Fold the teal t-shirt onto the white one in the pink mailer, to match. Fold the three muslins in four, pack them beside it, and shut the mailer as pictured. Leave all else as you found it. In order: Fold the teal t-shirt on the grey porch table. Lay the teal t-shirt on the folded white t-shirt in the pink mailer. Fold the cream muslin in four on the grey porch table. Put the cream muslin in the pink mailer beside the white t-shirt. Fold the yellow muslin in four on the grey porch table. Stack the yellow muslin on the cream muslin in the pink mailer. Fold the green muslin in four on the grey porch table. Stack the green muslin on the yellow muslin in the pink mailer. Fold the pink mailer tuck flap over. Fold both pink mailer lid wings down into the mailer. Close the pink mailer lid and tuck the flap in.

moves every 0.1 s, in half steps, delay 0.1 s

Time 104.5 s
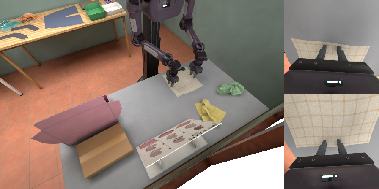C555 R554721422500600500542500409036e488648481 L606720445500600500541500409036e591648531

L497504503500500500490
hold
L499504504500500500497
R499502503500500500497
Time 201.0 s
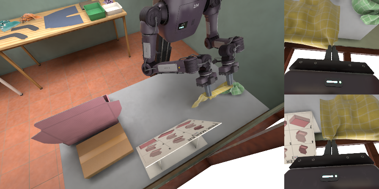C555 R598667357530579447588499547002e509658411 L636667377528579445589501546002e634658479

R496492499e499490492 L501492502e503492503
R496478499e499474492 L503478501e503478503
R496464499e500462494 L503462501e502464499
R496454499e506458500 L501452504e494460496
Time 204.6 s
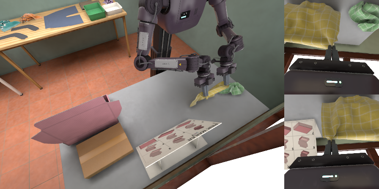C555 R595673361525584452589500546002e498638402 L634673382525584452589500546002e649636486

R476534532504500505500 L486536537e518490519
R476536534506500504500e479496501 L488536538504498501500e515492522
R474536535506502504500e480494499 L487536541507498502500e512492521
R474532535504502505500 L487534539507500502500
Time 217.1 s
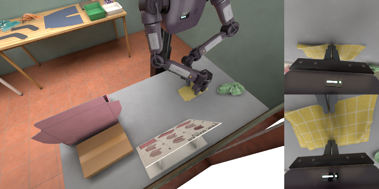C555 R602720396500600499589500546003e524643414 L592719417520590461588500547004e653632475

hold
R497504503501500502495 L499504504502500499495
hold
R497504503
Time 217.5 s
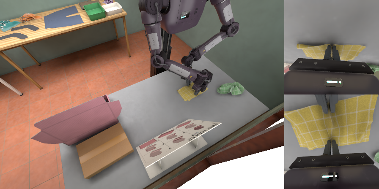C555 R602720396499600499589501546005e524643414 L592719417521590461588500547005e653632475

hold
hold
hold
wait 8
R496502501500500500513 L501502504499500498500
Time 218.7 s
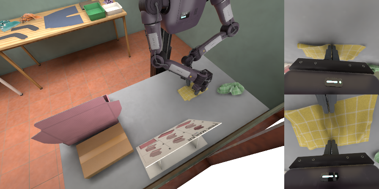C555 R602720396499600499589501546002e524643414 L592719417521590461588500547002e653632475

R496498501500500500528 L501498504497500497500
R498494501 L501494502497500497500
R500492500500500500537 L499492503497500497500
R499492503 L499490503495500498500
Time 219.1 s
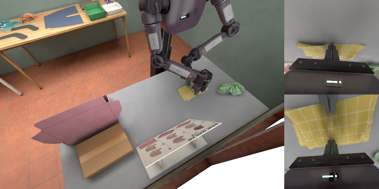C555 R602720396499600499589501546005e524643414 L592719417522589460588500547002e654631473

R499492504500500500528 L500488500
R499492503 L498486501497500499500
R499492503500500500509 L498486501497500497500
R499494504 L498490501
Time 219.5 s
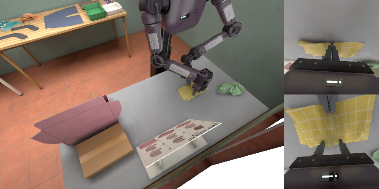C555 R602718396499600499589501546047e524643415 L592716418523587457588500547002e655630471

R499496504 L498494501497500499500
R499500503 L498496501
R499506503
R498512501 L499500503
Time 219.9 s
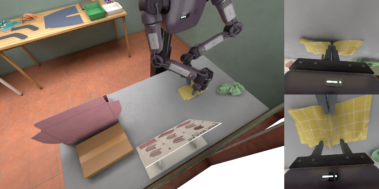C555 R602717397499600500589501546056e524643416 L592715417524586456588499547002e655629469

R498514501
R499512503
R499510503
hold
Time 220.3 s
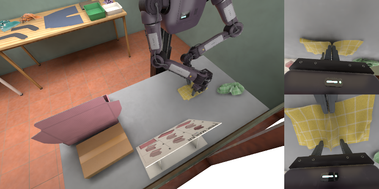C555 R602720397499600500589501546056e524643415 L592715417524586456588499547002e655629469

hold
hold
R498504501500500500493
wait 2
R498504501499500503504
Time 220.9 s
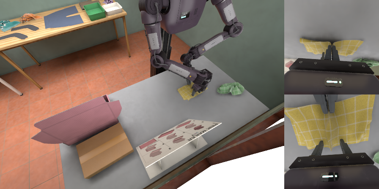C555 R602720397500600500589500546056e524643415 L592715418524586456588499547002e655629469

hold
hold
R496506501500502500495
hold
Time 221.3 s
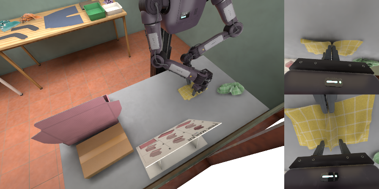C555 R602720397499600499589501546050e524643415 L592715418524586456588499547002e655629469

R498504501 L500500500
hold
hold
hold
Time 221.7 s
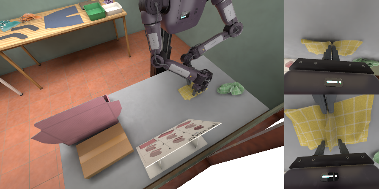C555 R602720397500600499589500546044e524643415 L592715417524586456588499547002e655629469

R496504499500500500494
hold
hold
hold
R498504501499500503495
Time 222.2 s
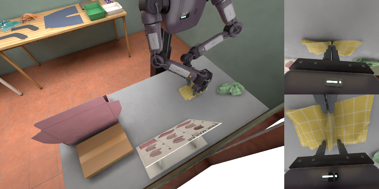C555 R602720397500600500589500546038e524643415 L592715417524586456588499547002e655629469

hold
R497504499 L500498500
R497506499500500500494
L500500500
